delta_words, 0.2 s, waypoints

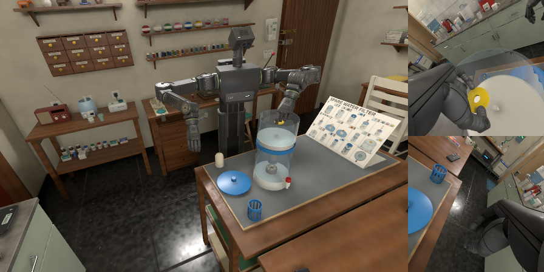R -71 576 845, 0 100 -1, 13 -1 -99, 18, tips 13 24 104, 18 55 106, 4 54 105, -11 55 102, -23 57 92. L 317 454 838, -8 99 6, 57 0 82, 22, tips 14 -16 91, 14 -62 91, 5 -38 53, -8 -35 47, -18 -35 43. Base. Camera 1570, -3 52 86, 100 7 0

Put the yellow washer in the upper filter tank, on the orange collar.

R right 1 away 1 tipaway 0 open 1t500499500i500500500m500500500r500500500l500500500 L left 3 down 42 away 1 cw 1 close 15t500492498i501507498m500500500r500501501l501501501 B500500500
